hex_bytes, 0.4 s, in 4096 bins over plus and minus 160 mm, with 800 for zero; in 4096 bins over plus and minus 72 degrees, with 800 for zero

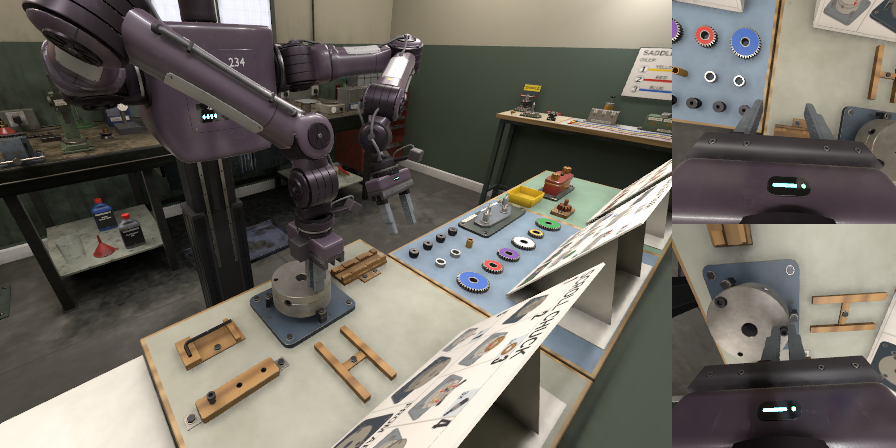R -35 415 493, 0 100 0, 66 0 -75, 11. L 158 372 656, 32 88 -34, -73 0 -68, 60. Base. Camera 1375, 1 49 87, 100 -1 0

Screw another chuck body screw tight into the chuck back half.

800800800800803D52FFF80080080080080080074B800800800
